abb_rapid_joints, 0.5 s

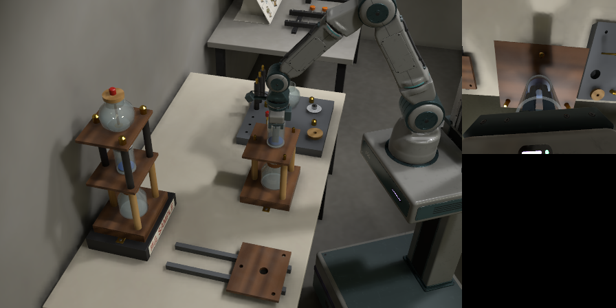R joints 15 23 -7 119 4 38 -4, 462 -157 192, 1 0 -100, -36 -93 0, 11. Torso joints 533. Base. Camera 944 1205 1325, -18 -75 -64, -97 25 -2
MoveAbsJ [15.1,22.9,-7.3,118.7,4.4,38.3,-4.0], vmax, fine, tool0;
g_MoveTo 11.5;
Set_torso [532.6];
Set_base [0.0,0.0,0.0];

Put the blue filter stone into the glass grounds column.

MoveAbsJ [15.1,22.7,-7.3,118.9,4.4,38.1,-3.9], vmax, fine, tool0;
g_MoveTo 26.5;
Set_base [-0.1,0.0,0.0];
